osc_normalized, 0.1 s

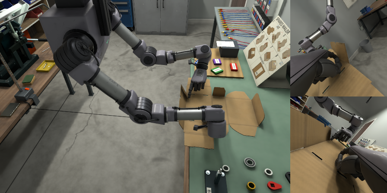R 574 -87 825, 2 38 -93, 5 93 38, 0, tips 33 78 94, 26 110 121, 5 40 64, -11 37 59, -27 36 54. L 530 101 851, -2 -25 -97, 36 90 -24, 0, tips 33 -78 95, 27 -112 121, 5 -40 64, -11 -37 59, -27 -36 55. Base. Camera 367 -829 1660, -10 73 -67, 99 9 -5

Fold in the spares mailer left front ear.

[0.000, 0.000, 0.000, 0.000, 0.000, 0.000, 1.00, 0.000, 0.000, 0.000, 0.000, 0.000, 0.000, 0.000, 0.000, 0.000, 0.000, 0.000, 0.000, 0.000, 0.000, 0.000, 0.049, 0.082, 0.011, -0.016, -0.072, 0.070, 1.00, 0.000, 0.000, 0.000, 0.001, -0.011, -0.003, 0.000, 0.000, 0.000, 0.000, 0.000, 0.000, 0.000, 0.000, 0.000, 0.000, 0.000, 0.000]
